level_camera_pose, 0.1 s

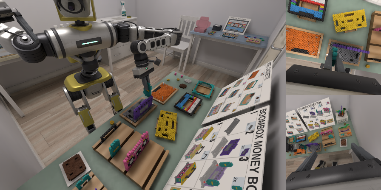R -354 129 359, 59 73 -35, -58 8 -81, 110. L 35 415 572, 24 95 -19, -63 0 -77, 9. Base. Camera 1325, 2 64 77, 100 -3 0
R412532340559573465442508419110 L509604393524595481437500423009 B500500500

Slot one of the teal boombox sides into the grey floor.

L509612393524595480437500423000
